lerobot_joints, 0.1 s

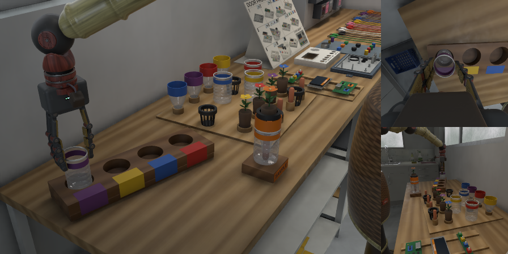R joints -54 65 8 41 1 64 52, 512 677 121, -1 1 -100, 3 -100 -1, 56. Torso joints 295. Base. Camera -304 927 614, 72 -51 -47, -59 -81 -3
{"j1.pos": -54.4, "j2.pos": 65.2, "j3.pos": 8.5, "j4.pos": 41.5, "j5.pos": 0.6, "j6.pos": 64.3, "j7.pos": 52.2, "grip.pos": 42, "t1.pos": 295.2, "forward.pos": 0.0, "left.pos": 0.0, "turn_left.pos": 0.0}

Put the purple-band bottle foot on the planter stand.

{"j1.pos": -54.5, "j2.pos": 65.1, "j3.pos": 8.9, "j4.pos": 41.8, "j5.pos": 0.2, "j6.pos": 63.4, "j7.pos": 52.5, "grip.pos": 58, "t1.pos": 295.2, "forward.pos": -0.1, "left.pos": 0.0, "turn_left.pos": 0.0}
